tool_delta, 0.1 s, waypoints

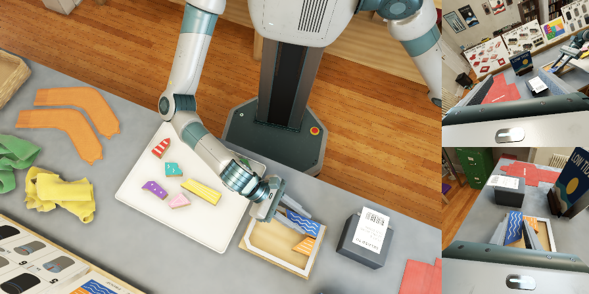R 193 1050 253, 73 58 -36, -44 0 -90, 39. L 551 774 314, -57 33 -75, -74 19 65, 128. Base. Camera 1115, -4 90 43, 100 4 0

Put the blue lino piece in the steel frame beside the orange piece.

R492505506500500500492 L500500500500500500500 B500500500
